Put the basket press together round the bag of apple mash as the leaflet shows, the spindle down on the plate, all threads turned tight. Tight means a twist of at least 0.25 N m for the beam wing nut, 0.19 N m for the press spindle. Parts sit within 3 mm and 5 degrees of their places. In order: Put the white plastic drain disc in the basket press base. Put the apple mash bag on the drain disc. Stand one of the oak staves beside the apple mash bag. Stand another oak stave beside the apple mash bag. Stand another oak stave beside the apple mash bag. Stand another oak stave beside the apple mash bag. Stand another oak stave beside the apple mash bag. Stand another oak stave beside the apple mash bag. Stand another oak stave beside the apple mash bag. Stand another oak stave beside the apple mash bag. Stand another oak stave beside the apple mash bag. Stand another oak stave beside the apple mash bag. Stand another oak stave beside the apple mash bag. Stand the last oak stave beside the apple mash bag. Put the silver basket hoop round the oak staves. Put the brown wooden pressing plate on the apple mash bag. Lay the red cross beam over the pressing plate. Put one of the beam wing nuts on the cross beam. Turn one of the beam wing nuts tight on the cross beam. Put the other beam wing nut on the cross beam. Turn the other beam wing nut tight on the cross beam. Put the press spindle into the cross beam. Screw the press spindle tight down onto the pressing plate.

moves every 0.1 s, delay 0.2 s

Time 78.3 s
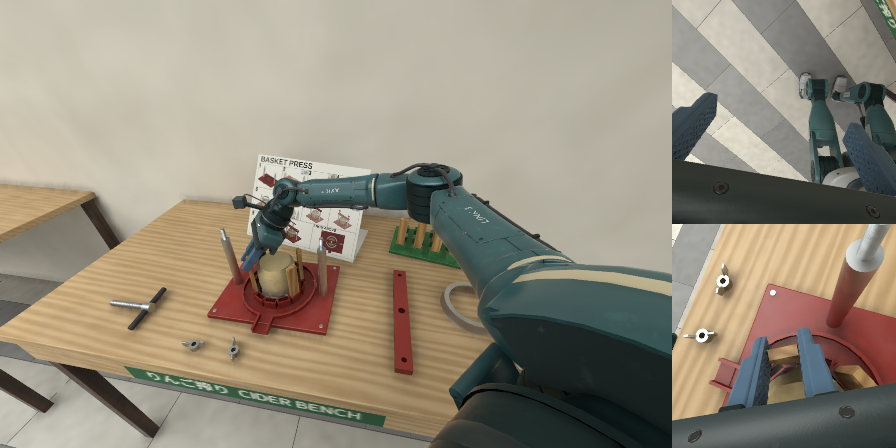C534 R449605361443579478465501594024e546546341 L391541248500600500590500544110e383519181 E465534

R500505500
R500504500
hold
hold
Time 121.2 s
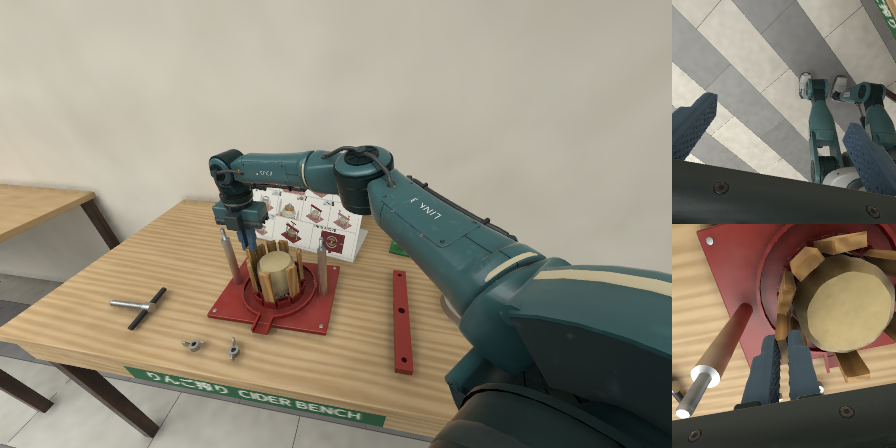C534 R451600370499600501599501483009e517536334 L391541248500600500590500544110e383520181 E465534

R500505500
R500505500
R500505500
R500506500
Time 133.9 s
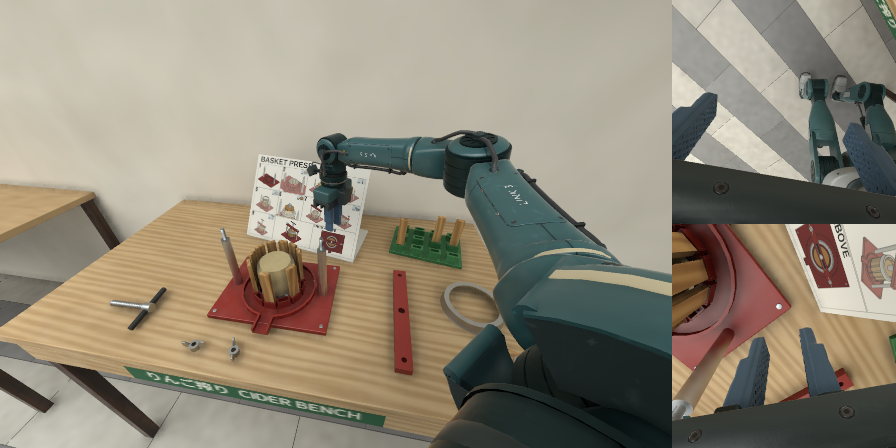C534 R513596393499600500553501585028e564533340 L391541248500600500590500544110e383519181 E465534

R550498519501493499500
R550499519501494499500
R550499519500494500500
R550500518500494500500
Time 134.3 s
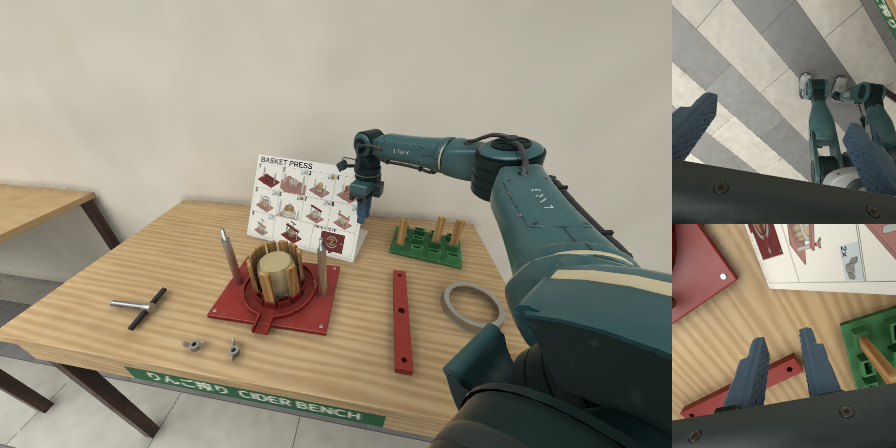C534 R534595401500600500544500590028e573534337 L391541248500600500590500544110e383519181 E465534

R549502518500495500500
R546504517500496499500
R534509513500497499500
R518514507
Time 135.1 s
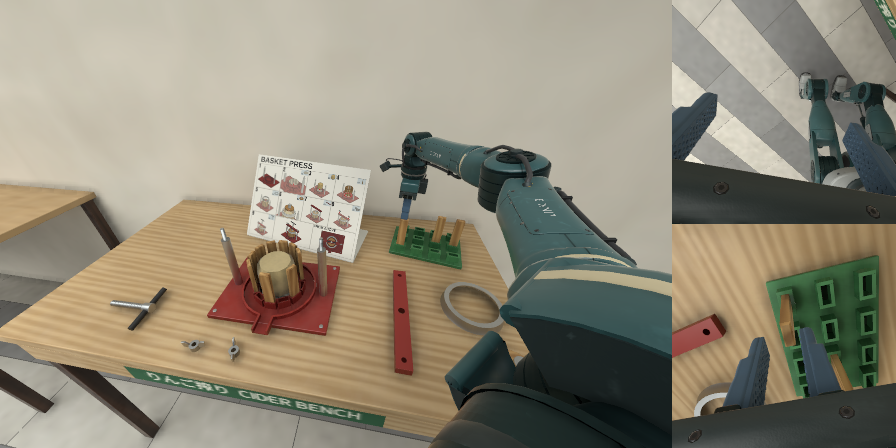C534 R561600411500600500536500593028e574539337 L391541248500600500590500544110e383519180 E465534

hold
R500506501500499500500
R501511502501499501500
R500513502
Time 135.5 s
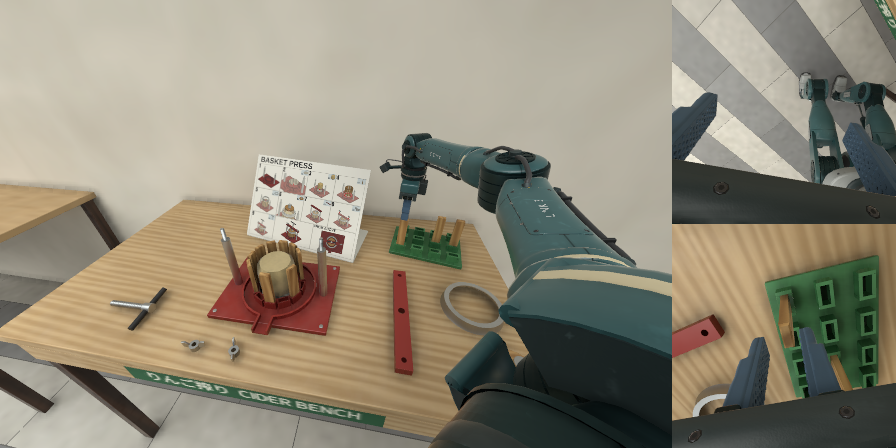C534 R561601411500600500535500593028e574539337 L391541248500600500590500544110e383519181 E465534

R500511501500500500500
R499507500
hold
hold
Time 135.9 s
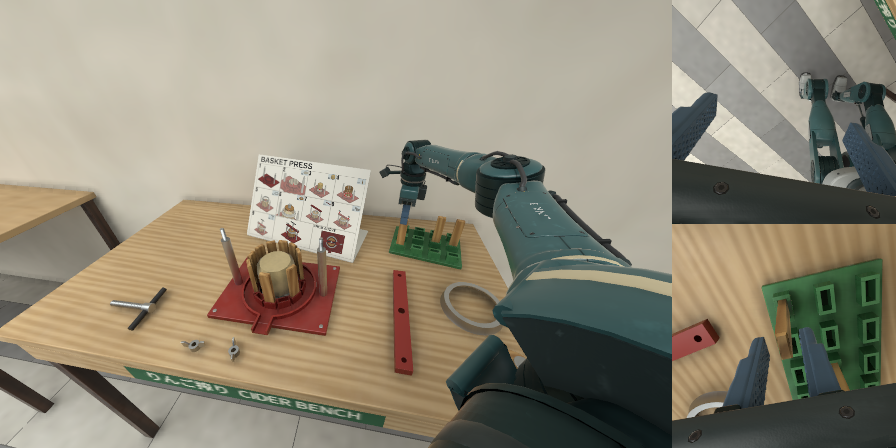C534 R561606411500600500535500594028e573541338 L391541248500600500590500544110e383519181 E465534

R500499500500500500472
hold
hold
hold
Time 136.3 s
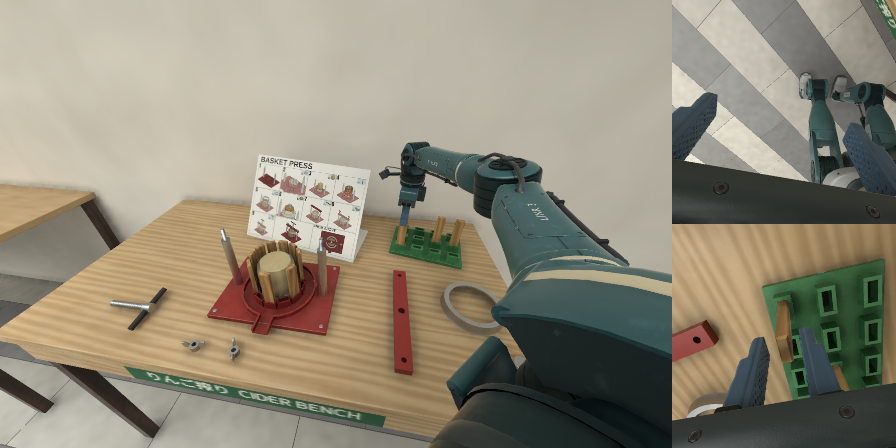C534 R561606411500600500535500594016e573541338 L391541248500600500590500544110e383519181 E465534

hold
hold
R500498500
R500488500
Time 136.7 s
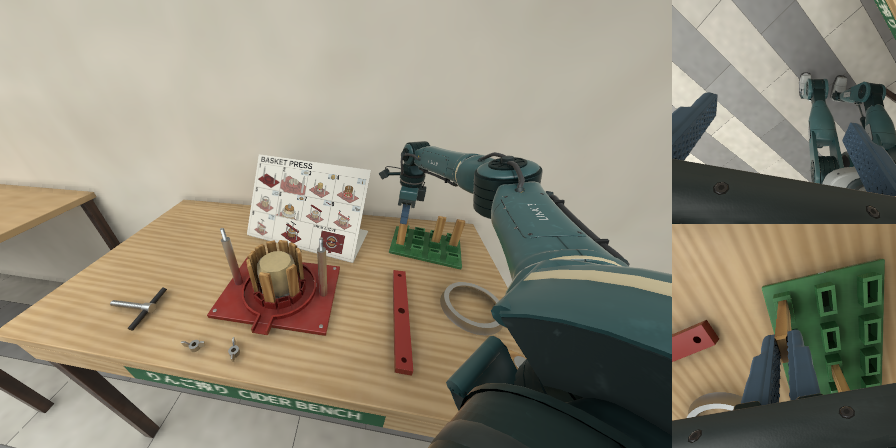C534 R561606411500600500535500594009e573541338 L391541248500600500590500544110e383519181 E465534

R499477499
R490472494500501500500
R478473488
R466475481500502500500
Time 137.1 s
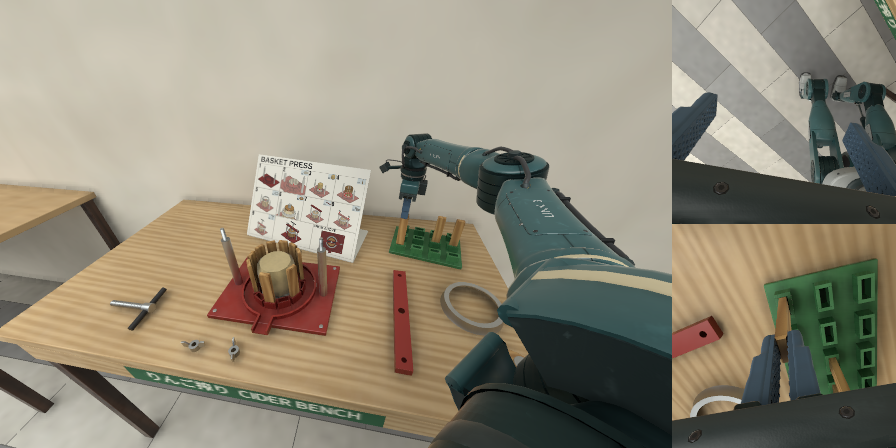C534 R557596410500600501535500594009e575538337 L391541248500600500590500544110e383519181 E465534

R459478477500503500500e507485496
R456480476500504500500
R455481475499504500500
R454482475499504500500
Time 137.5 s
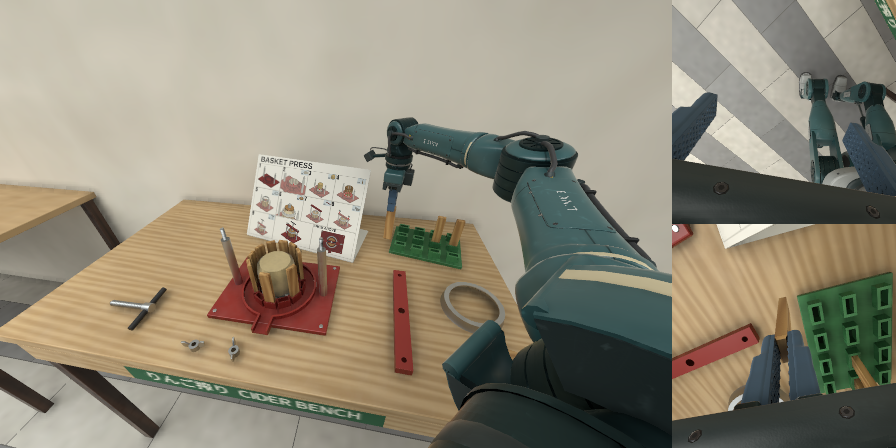C534 R542588401500600501539499592009e578531335 L391541248500600500590500544110e383519181 E465534

R453482475499504500500
R454482475499504500500
R454482475500505500500
R455482475500505500500
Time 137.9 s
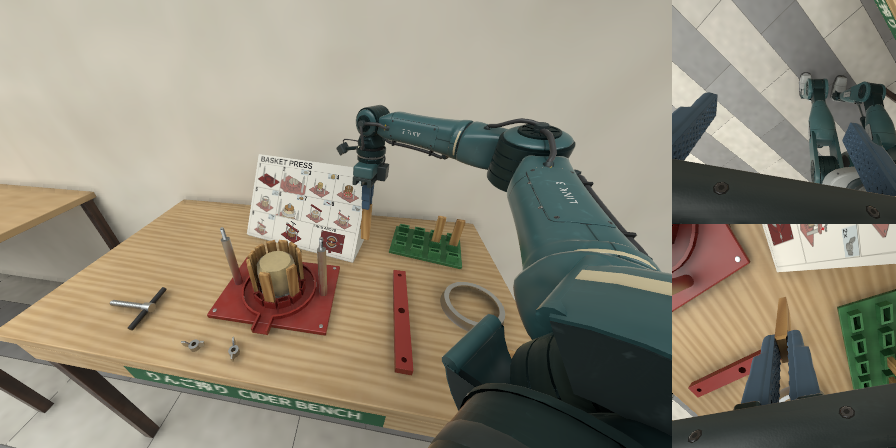C534 R522580391500600500545500590009e574528336 L391541248500600500590500544110e383519181 E465534

R455482475500505500500e478487503
R454482475500505501500e474485503
R454482475500505500500
R454482475499505500500
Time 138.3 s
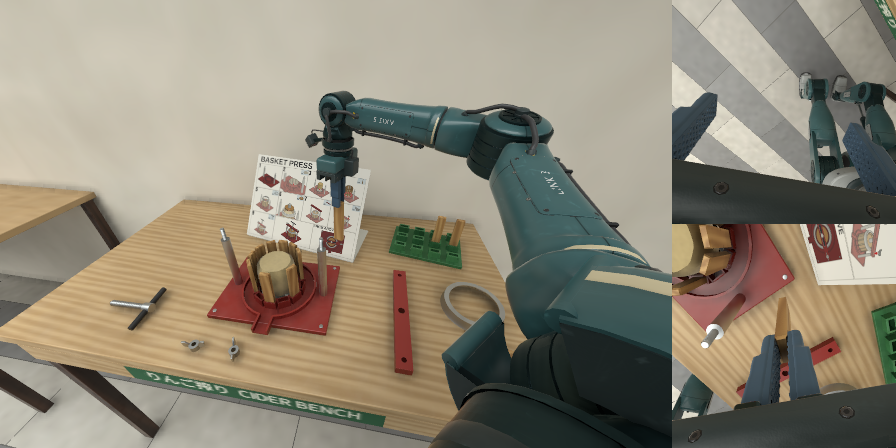C534 R502572380500600501551499586009e564523338 L391541248500600500590500544110e383519181 E465534

R454483476500504500500
R454483475500504500500
R454484475500504500500
R453489475500504501500
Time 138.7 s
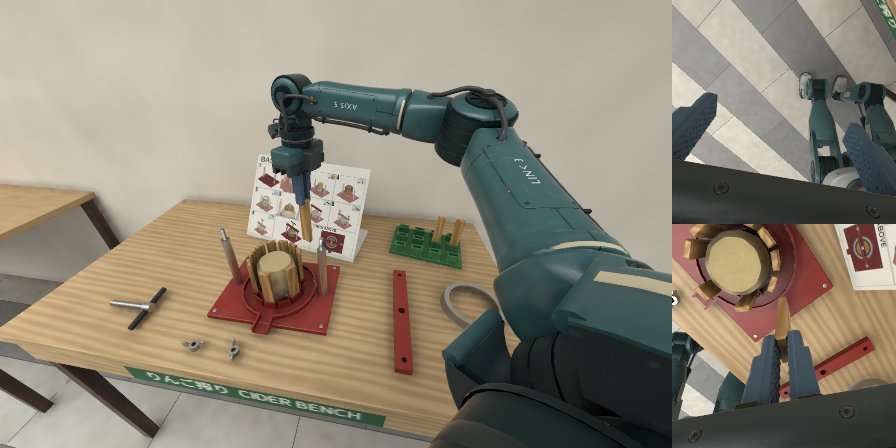C534 R482564369501600500557499582009e549518338 L391541248500600500590500544110e383519181 E465534

R454498475500504501500
R459514477500503500500
R465530481500502500500
R477544488500502500500e483514500
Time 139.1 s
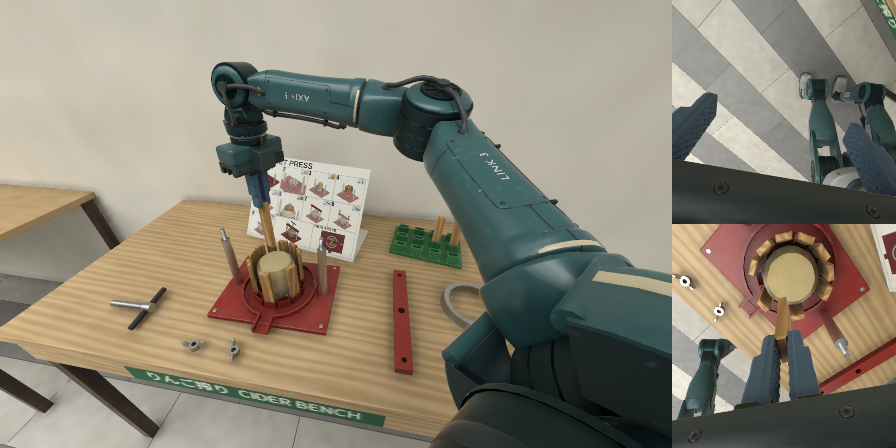C534 R463564359501600500562500579009e533516336 L391541248500600500590500544110e383519181 E465534

R488551494
R496554498
R499551500500500501500
R500541500
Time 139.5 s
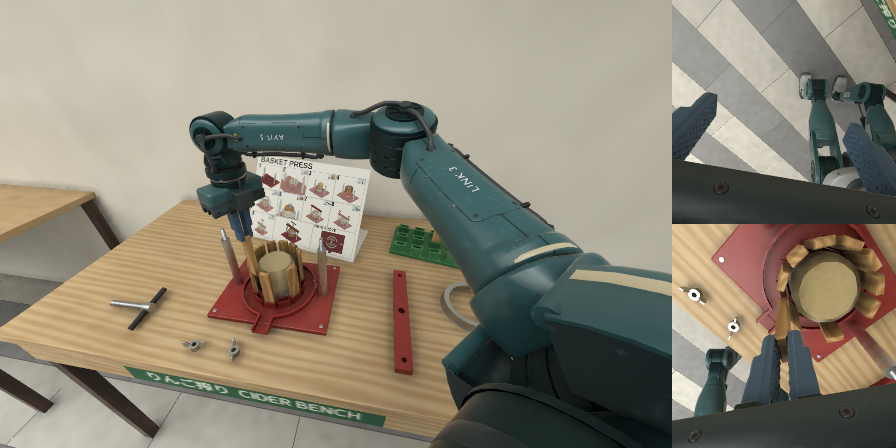C534 R456585355501600500563499578009e528525337 L391541248500600500590500544110e383519181 E465534

R500528500
R500514500
R500504500
hold
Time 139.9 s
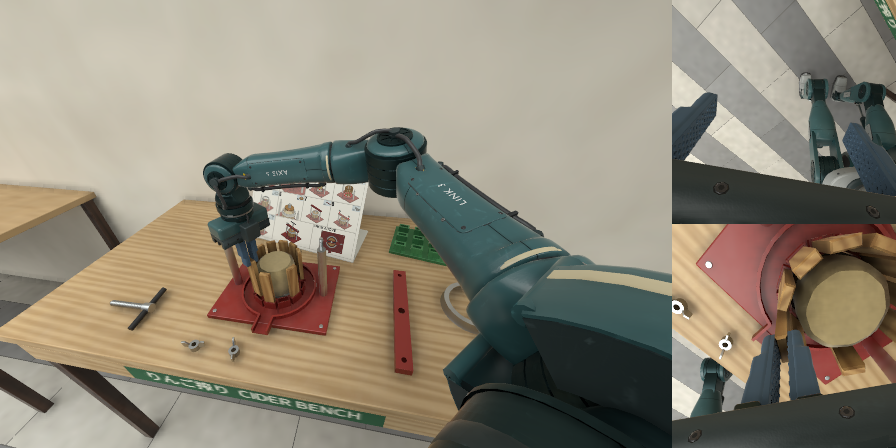C534 R456598355500600500563500578009e528531338 L391541248500600500590500544110e383519180 E465534

hold
R500501500500501500500
R500503500500502500500
R501505500
R500505501
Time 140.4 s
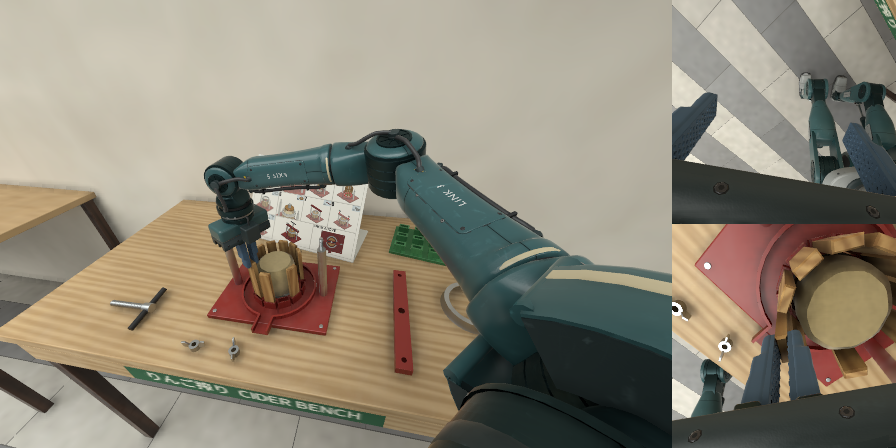C534 R456598355500600500564500577009e528531338 L391541248500600500590500544110e383519181 E465534

R500505501500500501500
R500504500
R500504500
R500505500
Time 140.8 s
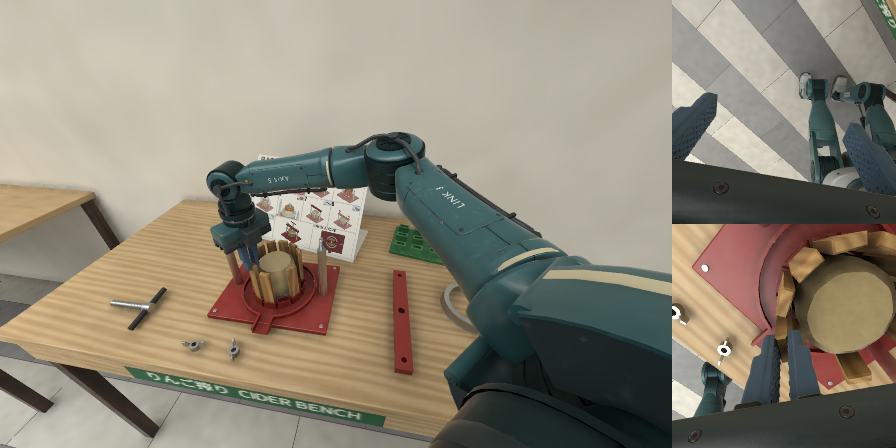C534 R456601355499600500565500576009e528532338 L391541248500600500590500544110e383519180 E465534

R500506500
R500505500
R500505500
R500505500
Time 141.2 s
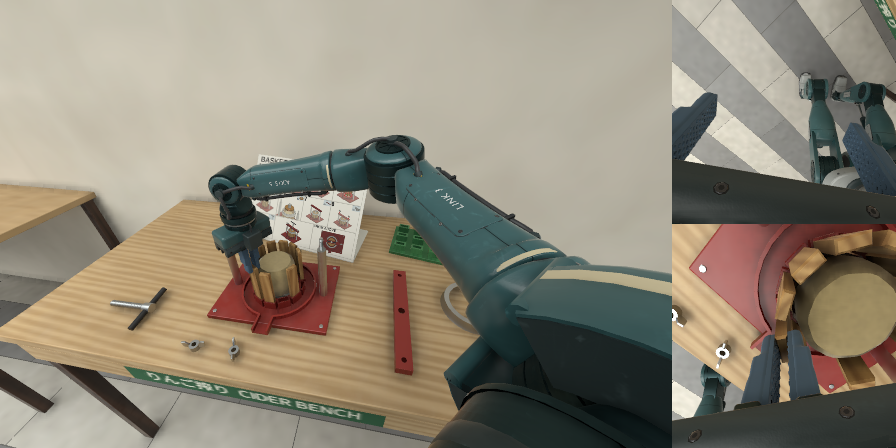C534 R456603355499600500564500576009e528533338 L391541248500600500590500544110e383519181 E465534

R500505500
R500505500
R500504500
hold
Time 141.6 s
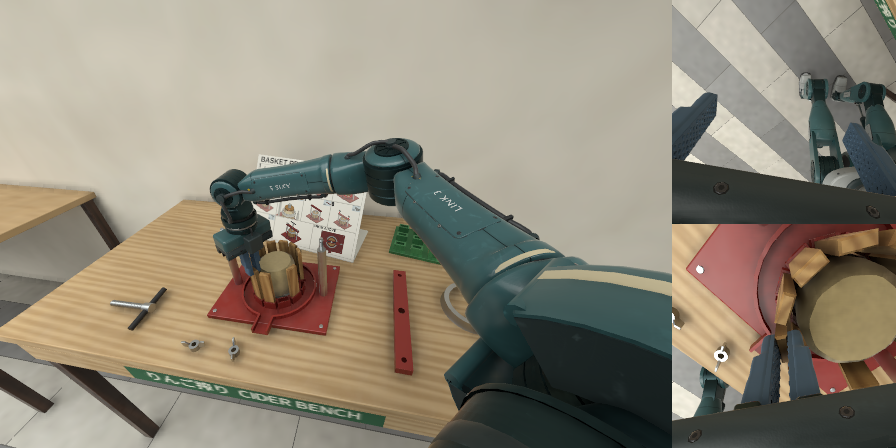C534 R456605355499600500564500576009e528535338 L391541248500600500590500544110e383519181 E465534

hold
R500501500500500500513
hold
hold
hold
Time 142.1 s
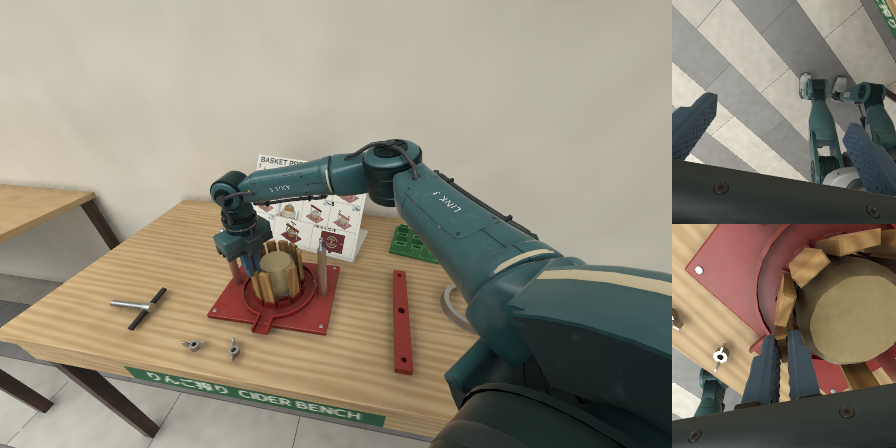C534 R456605355499600500564500576018e527535338 L391541248500600500590500544110e383519181 E465534

R501494500
R502484501
R509479506
R522482513
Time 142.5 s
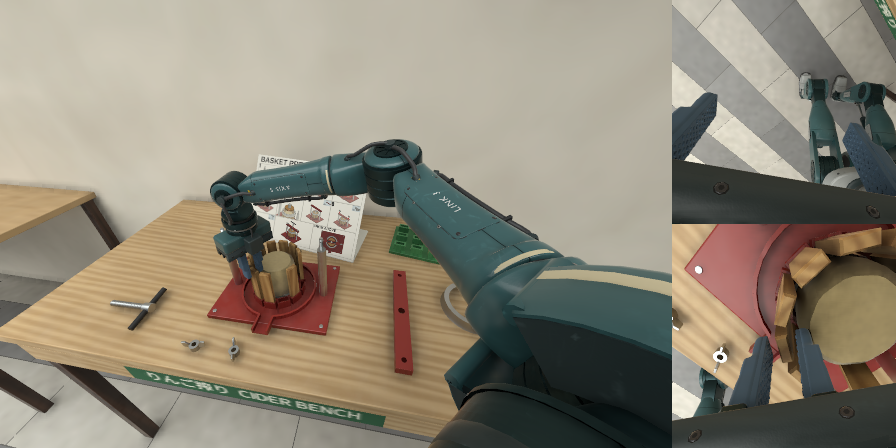C534 R456604355500600500564500576022e528533338 L391541248500600500590500544110e383519181 E465534

R535488520
R542493525500499500500
R545496526
R546497526500499499500e537496501
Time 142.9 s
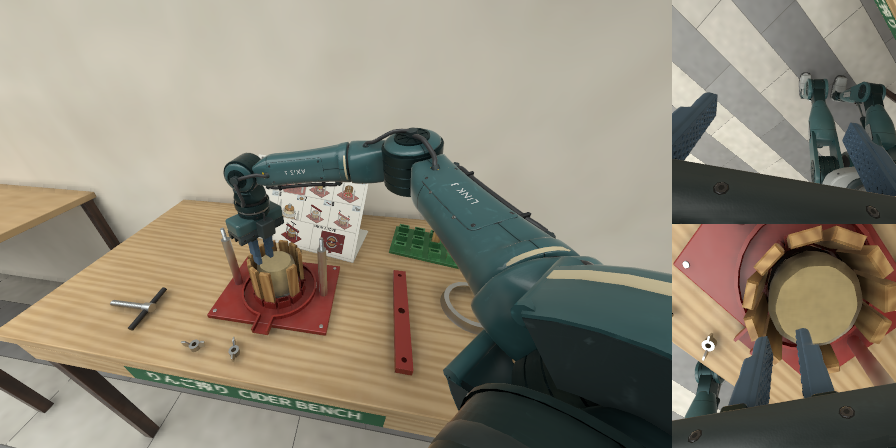C534 R470597363499600500564500577022e540531340 L391541248500600500590500544110e383519181 E465534

R548498523
R549498521500499500500
R550498519500498500500
R551497516
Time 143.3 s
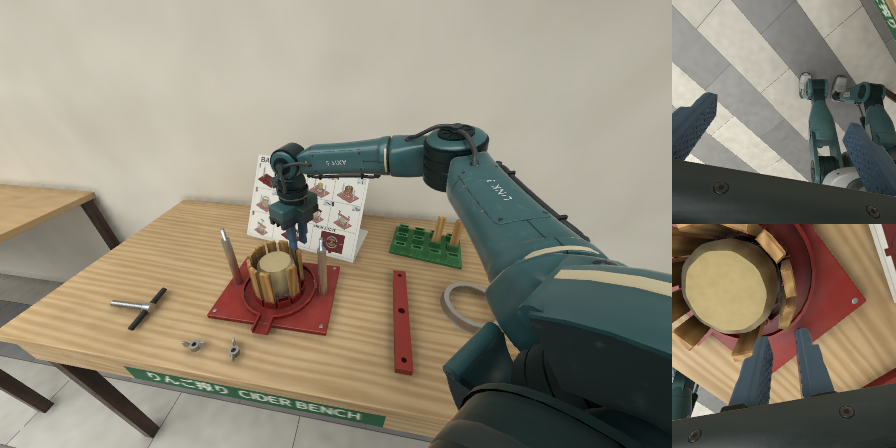C534 R490596373499600501563500578022e557530340 L391541248500600500590500544110e383519180 E465534

R551498514500499499506
R551498513
R552498512499499500500
R552497510500498500500
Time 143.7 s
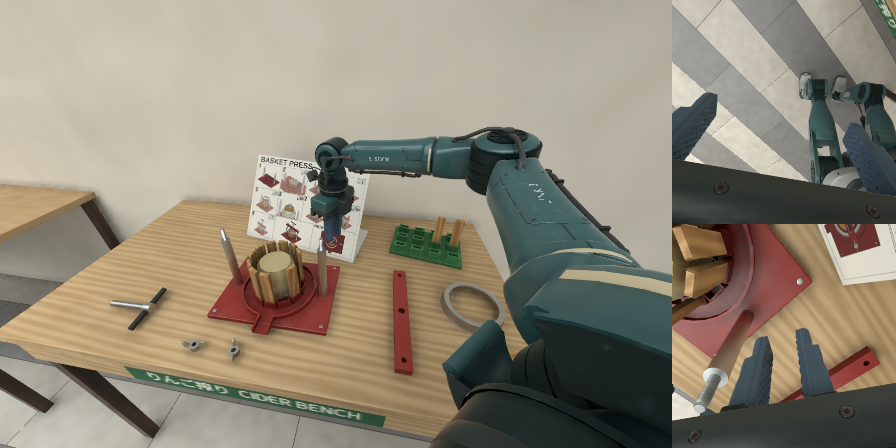C534 R510595379500600501562500579028e574532337 L391541248500600500590500544110e383519180 E465534

R552497509
R552498508500499499500e529502485
R553498509e527501484
R552498509500499500500
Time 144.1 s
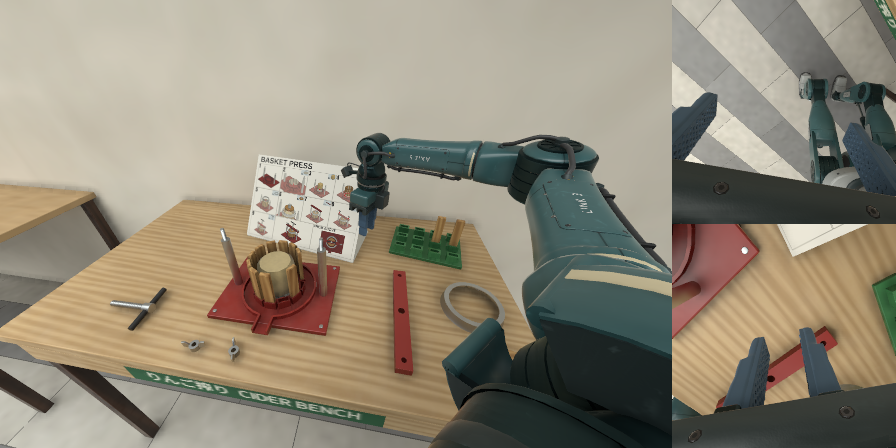C534 R535594383500600500560500580028e588533331 L391541248500600500590500544110e383519180 E465534

R552498508500498500500
R552497508
R552497509
R552498509500499499500
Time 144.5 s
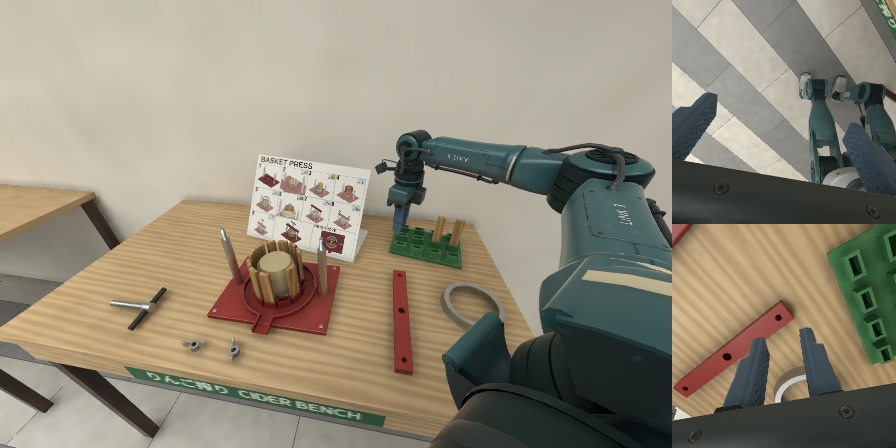C534 R555593387499600500558500581028e598536324 L391541248500600500590500544110e383519181 E465534

R552498509
R552498508500499500500
R545498507
R534499505
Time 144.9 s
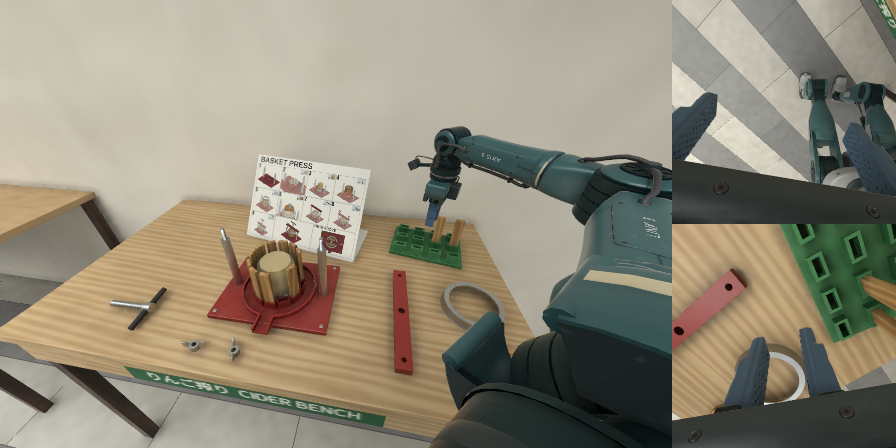C534 R578592390500600500557500582028e604538319 L391541248500600500590500544110e383519181 E465534

R521499503
R509500502
hold
hold
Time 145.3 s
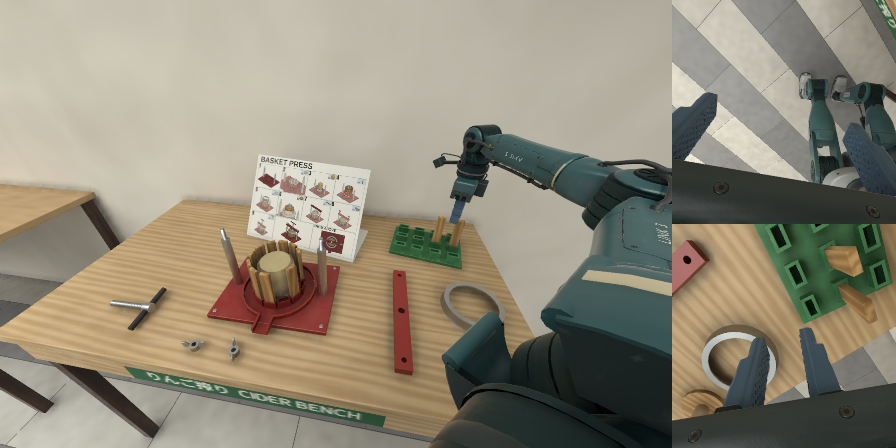C534 R591591392499600500557500582028e605538318 L391541248500600500590500544110e383519181 E465534

hold
hold
hold
B496496505
B488489512
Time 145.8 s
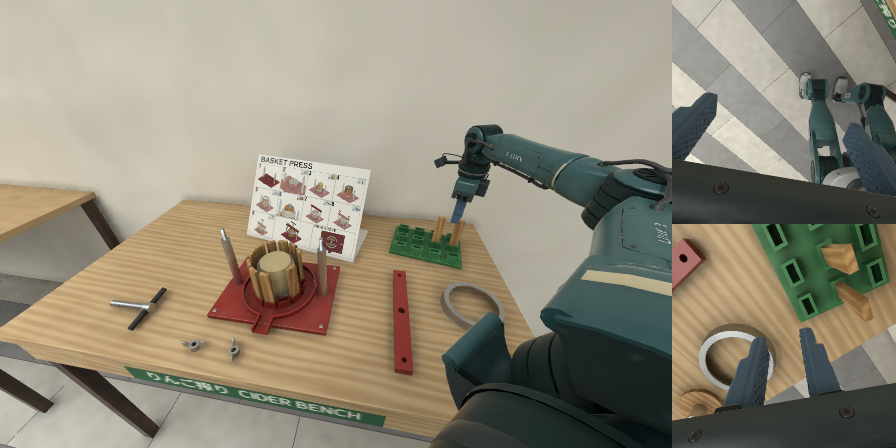C534 R591591392500600500557500582028e604538318 L391541248500600500590500544110e383519181 E465534

B480481521
B473475528
B468470534
B466467538
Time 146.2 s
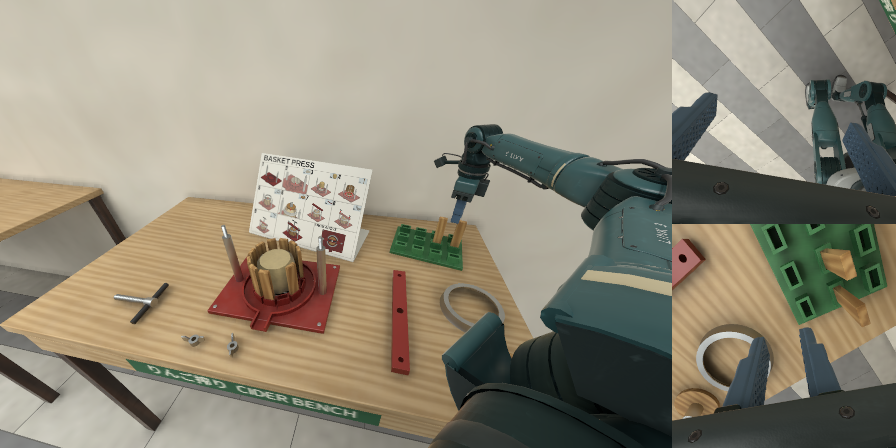C534 R591591392500600500557500582028e605538318 L391541248500600500590500544110e383519181 E465534

B465466539
B466466538
B468469534
R500500500 B473475529
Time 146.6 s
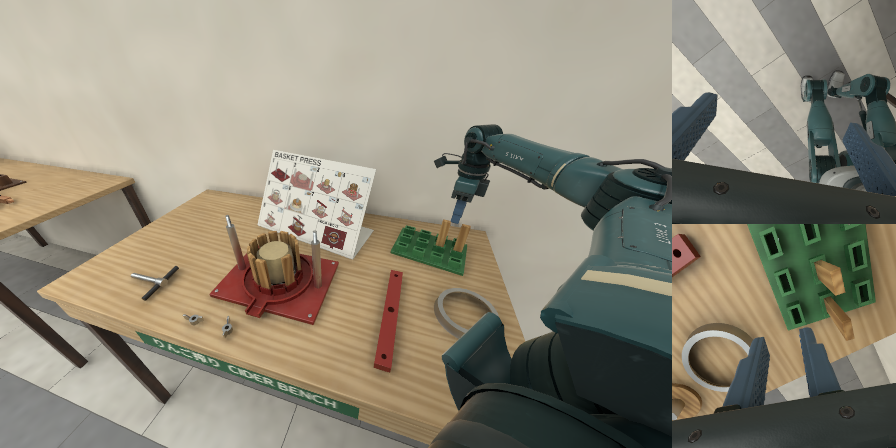C534 R591591392500600500557500582028e606538319 L391541248500600500590500544110e386519178 E465534

B480482522
B488489514
hold
hold
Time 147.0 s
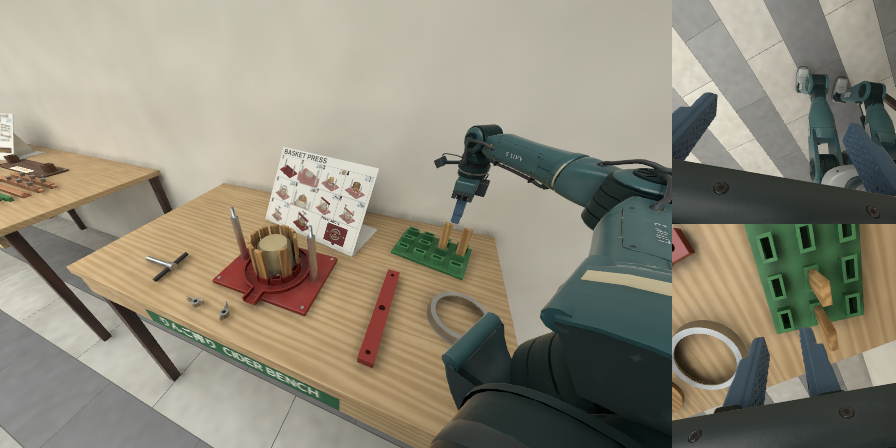C534 R591591392500600500557500582028e604538319 L391541248500600500590500544110e383519181 E465534

hold
hold
hold
hold
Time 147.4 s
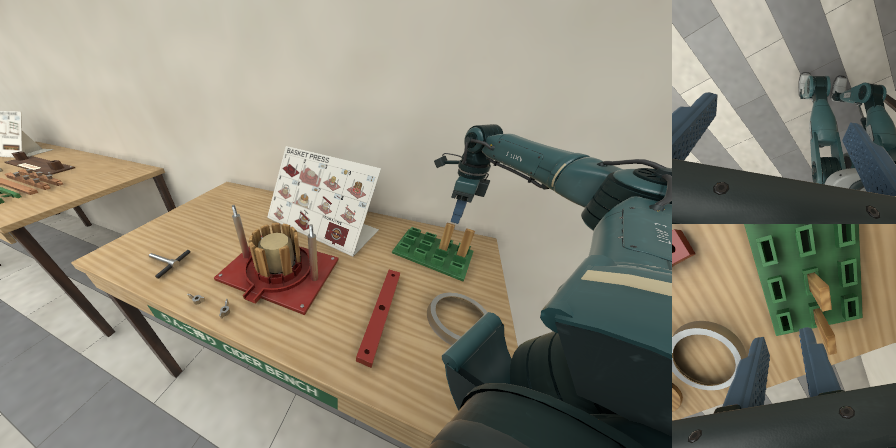C534 R591591392500600500557500582028e605538318 L391541248500600500590500544110e383519181 E465534

hold
R503503512
R507507524
R507512528
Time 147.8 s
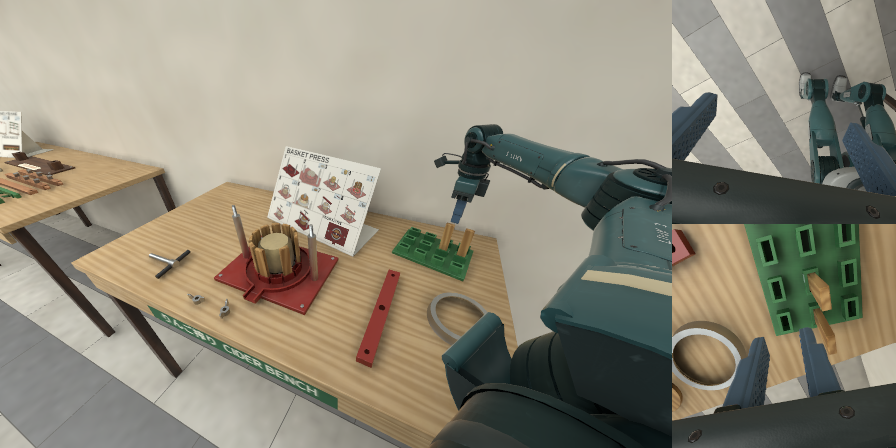C534 R591591393500600500557500582028e603538320 L391541248500600500590500544110e383519181 E465534

R506514524
R504516515500499500500
R501516506
R500510502
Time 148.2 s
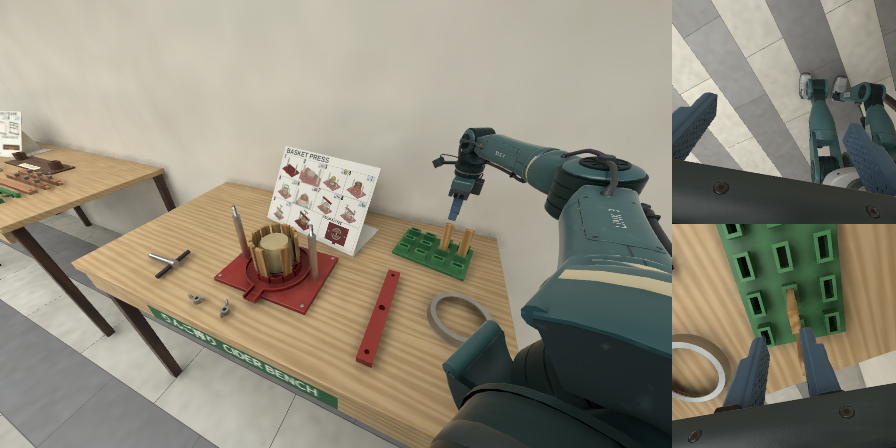C534 R594597403500600500557500582028e592538329 L391541248500600500590500544110e383519180 E465534

R500503501
hold
hold
R502506500
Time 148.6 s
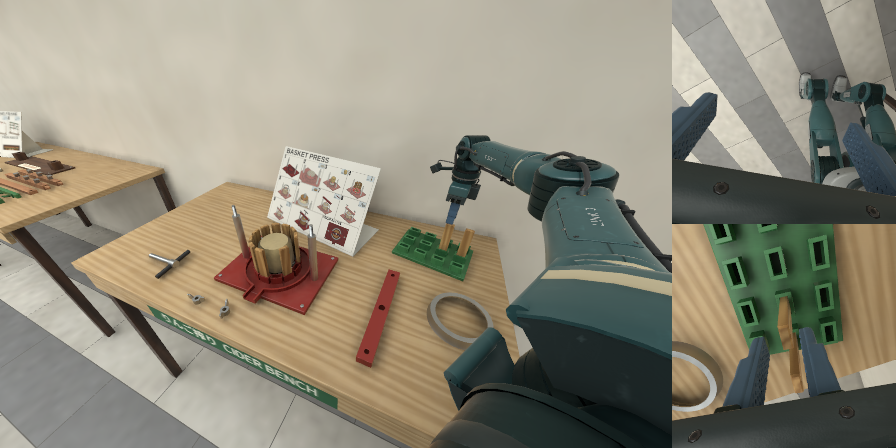C534 R594600404500600500556500583028e591539329 L391541248500600500590500544110e383519181 E465534

R502512499
R501514499
R500512500
R500507500
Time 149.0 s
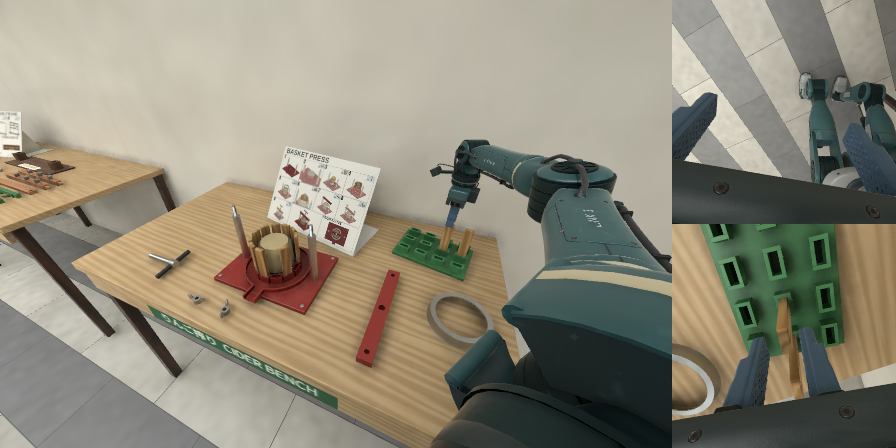C534 R594605404500600500556500583028e591540329 L391541248500600500590500544110e383519181 E465534

hold
hold
R500500500500500499472
hold
hold
